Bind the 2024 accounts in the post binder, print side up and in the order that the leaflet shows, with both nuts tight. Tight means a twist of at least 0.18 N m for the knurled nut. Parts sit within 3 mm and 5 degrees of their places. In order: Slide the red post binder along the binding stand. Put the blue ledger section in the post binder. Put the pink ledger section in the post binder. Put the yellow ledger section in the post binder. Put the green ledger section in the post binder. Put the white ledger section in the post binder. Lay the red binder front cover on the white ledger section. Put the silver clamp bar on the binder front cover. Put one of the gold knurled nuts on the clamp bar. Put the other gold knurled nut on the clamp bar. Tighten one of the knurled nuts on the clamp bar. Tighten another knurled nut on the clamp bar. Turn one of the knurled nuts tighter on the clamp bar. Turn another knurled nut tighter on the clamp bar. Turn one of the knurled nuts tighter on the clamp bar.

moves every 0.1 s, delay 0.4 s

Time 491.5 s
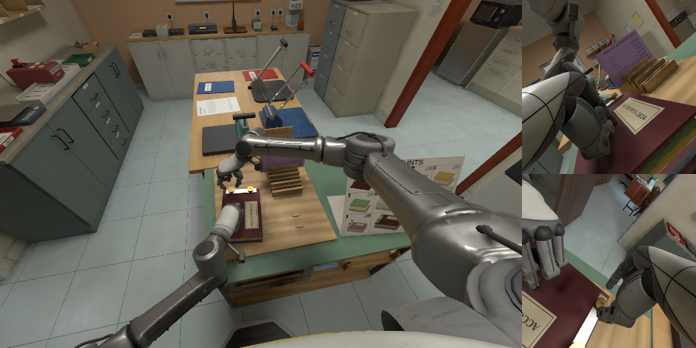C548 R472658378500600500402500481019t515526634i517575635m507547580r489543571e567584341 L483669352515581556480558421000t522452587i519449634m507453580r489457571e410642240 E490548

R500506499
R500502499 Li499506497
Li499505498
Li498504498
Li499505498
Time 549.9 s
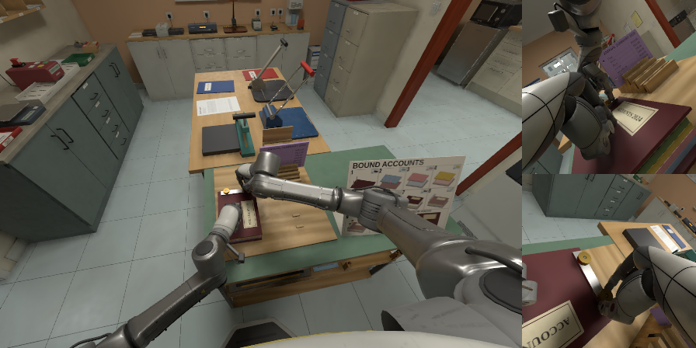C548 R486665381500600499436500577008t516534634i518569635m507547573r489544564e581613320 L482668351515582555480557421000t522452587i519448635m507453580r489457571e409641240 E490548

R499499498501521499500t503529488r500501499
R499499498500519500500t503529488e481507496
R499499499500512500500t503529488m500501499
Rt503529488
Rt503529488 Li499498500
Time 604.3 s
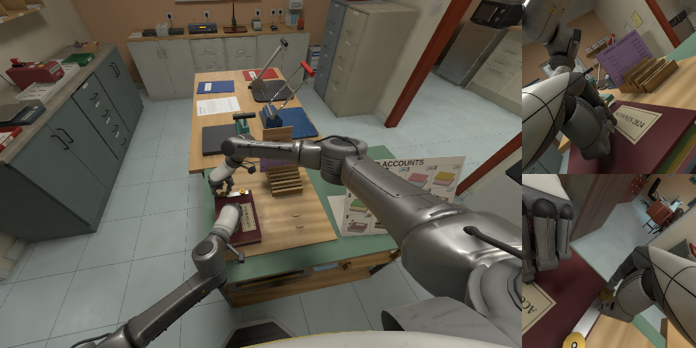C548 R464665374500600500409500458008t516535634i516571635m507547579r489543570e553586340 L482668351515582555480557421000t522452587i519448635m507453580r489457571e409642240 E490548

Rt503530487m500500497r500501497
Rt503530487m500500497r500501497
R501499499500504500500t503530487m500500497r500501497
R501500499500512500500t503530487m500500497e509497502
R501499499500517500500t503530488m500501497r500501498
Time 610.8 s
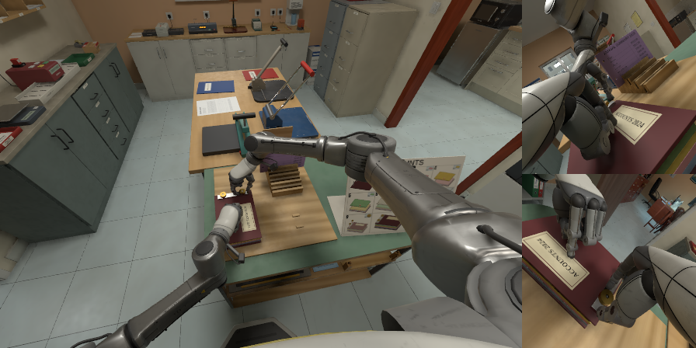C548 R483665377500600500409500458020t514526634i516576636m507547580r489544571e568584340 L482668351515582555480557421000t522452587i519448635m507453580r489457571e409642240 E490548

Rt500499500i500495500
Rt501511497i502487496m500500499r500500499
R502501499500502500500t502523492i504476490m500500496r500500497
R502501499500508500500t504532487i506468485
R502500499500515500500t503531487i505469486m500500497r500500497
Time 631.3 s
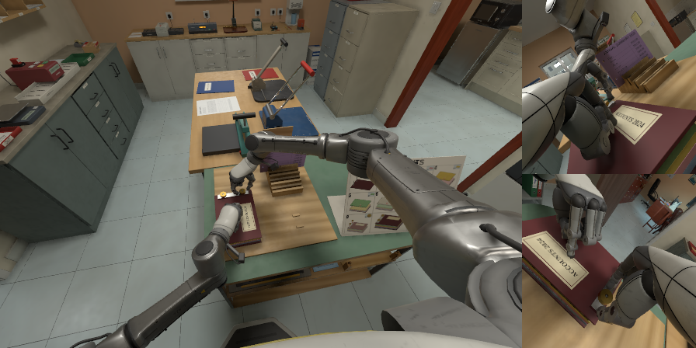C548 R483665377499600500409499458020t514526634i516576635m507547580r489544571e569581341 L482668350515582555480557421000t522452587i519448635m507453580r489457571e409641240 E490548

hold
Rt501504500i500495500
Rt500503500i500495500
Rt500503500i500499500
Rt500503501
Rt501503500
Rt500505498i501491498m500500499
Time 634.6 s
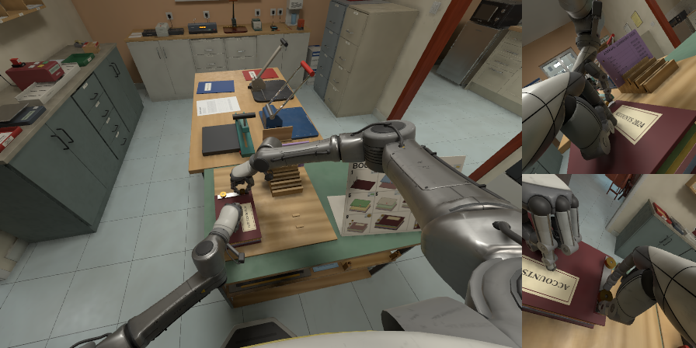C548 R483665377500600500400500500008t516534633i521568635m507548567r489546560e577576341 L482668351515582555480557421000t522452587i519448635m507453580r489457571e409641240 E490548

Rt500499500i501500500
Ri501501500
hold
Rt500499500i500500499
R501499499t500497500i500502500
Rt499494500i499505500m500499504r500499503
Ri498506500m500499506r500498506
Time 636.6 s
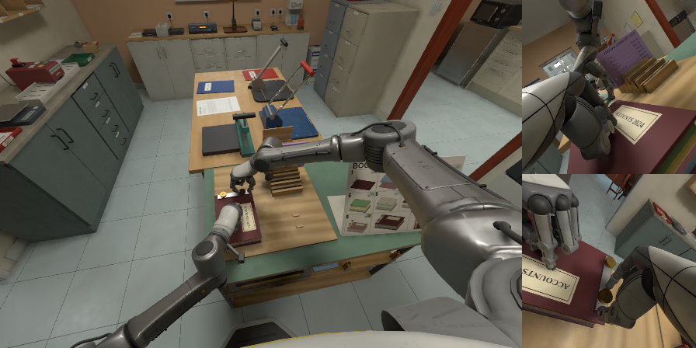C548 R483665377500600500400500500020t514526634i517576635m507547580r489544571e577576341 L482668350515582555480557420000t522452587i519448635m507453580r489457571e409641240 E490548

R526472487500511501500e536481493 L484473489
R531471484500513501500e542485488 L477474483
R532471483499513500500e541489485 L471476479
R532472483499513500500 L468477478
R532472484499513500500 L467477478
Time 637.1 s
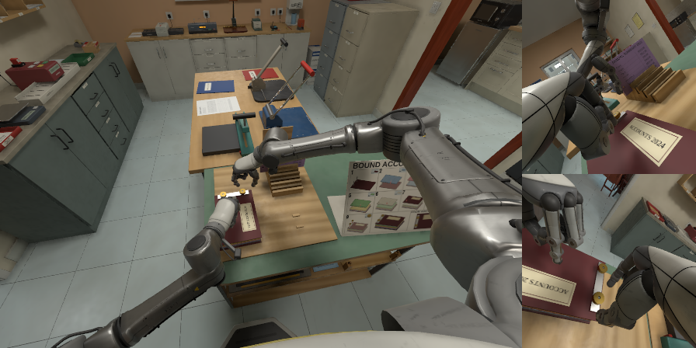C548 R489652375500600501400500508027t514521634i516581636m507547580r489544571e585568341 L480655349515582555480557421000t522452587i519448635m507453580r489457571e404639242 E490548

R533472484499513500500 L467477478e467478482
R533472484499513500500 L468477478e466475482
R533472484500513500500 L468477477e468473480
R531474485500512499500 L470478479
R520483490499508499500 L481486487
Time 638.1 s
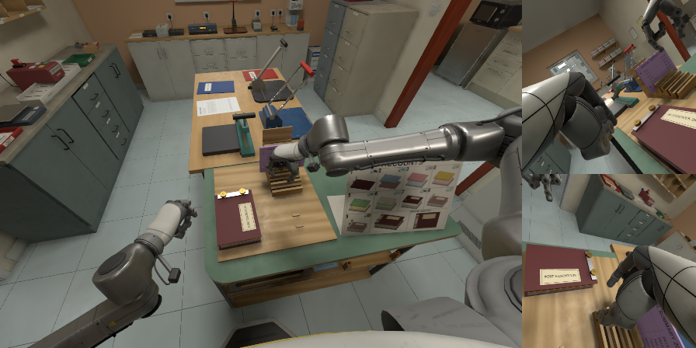C548 R519625362500600500413500549027t514521634i516581636m507547580r489544571e623556323 L450633330515582556480557421000t522452587i519448635m507453580r489457571e372619225 E490548

hold
hold
hold
hold
hold
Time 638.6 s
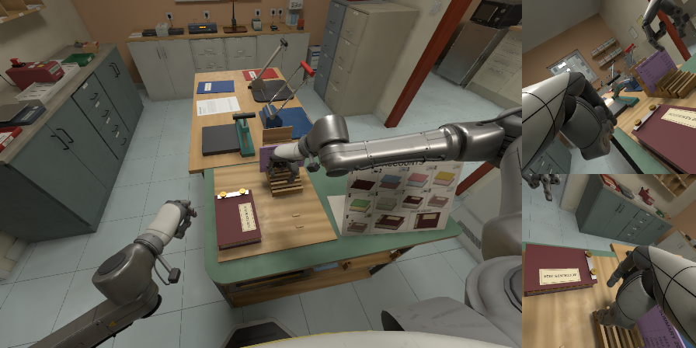C548 R519625361500600500413500549027t514521634i516581636m507547580r489544571e623556322 L450633330515582555480557421000t522452587i519448635m507453580r489457571e373619224 E490548

hold
hold
hold
hold
hold
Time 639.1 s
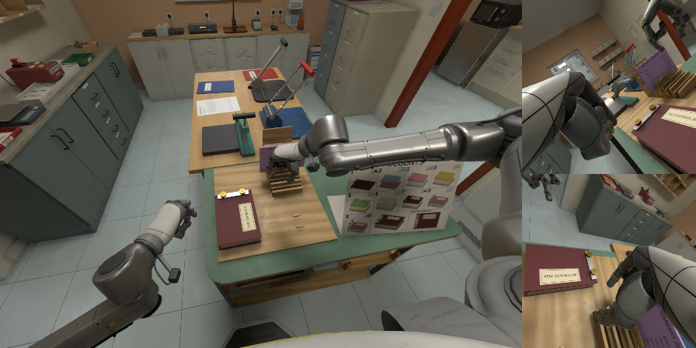C548 R519625361500600500413500549027t514521634i516581636m507547580r489544571e623556322 L450633330515582555480557421000t522452587i519448635m507453580r489457571e373619224 E490548

hold
hold
hold
hold
hold
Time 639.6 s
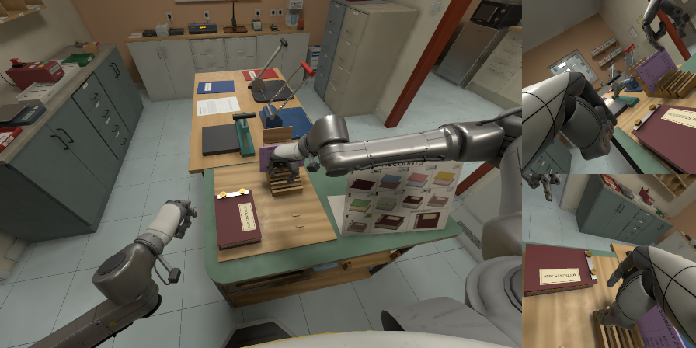C548 R519625361500600500413500549027t514521634i516581636m507547580r489544571e623556322 L450633330515582555480557421000t522452587i519448635m507453580r489457571e373619224 E490548

done
